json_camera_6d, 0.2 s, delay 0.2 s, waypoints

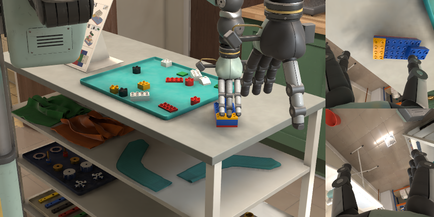R 192 -12 910, 1 91 40, -29 -38 88, 126, tips 0 -75 145, 23 74 147, 0 74 147, -23 74 147. L 193 -19 1598, 0 91 40, 3 -40 91, 126, tips 0 75 145, 23 -102 130, 0 -74 147, -23 -102 130. Base. Camera 702, -1 -92 -40
{"right": {"position": [0.192, -0.012, 0.910], "rotation": [-0.957, 0.124, -0.264, -0.291, -0.384, 0.876], "gripper": 0.126, "thumb": [0.000, -0.075, 0.145], "index": [0.023, 0.074, 0.147], "middle": [0.000, 0.074, 0.147], "ring": [-0.023, 0.074, 0.147]}, "left": {"position": [0.193, -0.019, 1.598], "rotation": [-1.000, -0.007, 0.028, 0.028, -0.405, 0.914], "gripper": 0.126, "thumb": [0.000, 0.075, 0.145], "index": [0.023, -0.102, 0.130], "middle": [0.000, -0.074, 0.147], "ring": [-0.023, -0.102, 0.130]}, "base": [0.000, 0.000, 0.000]}

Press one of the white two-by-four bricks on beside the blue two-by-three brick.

{"right": {"position": [0.192, -0.012, 0.910], "rotation": [-0.957, 0.125, -0.263, -0.292, -0.383, 0.877], "gripper": 0.126, "thumb": [0.000, -0.075, 0.145], "index": [0.023, 0.074, 0.147], "middle": [0.000, 0.074, 0.147], "ring": [-0.023, 0.074, 0.147]}, "left": {"position": [0.137, -0.039, 1.634], "rotation": [-0.965, -0.102, 0.241, 0.262, -0.387, 0.884], "gripper": 0.106, "thumb": [0.000, 0.062, 0.145], "index": [0.023, -0.103, 0.129], "middle": [0.000, -0.060, 0.146], "ring": [-0.023, -0.104, 0.127]}, "base": [0.000, 0.000, 0.000]}
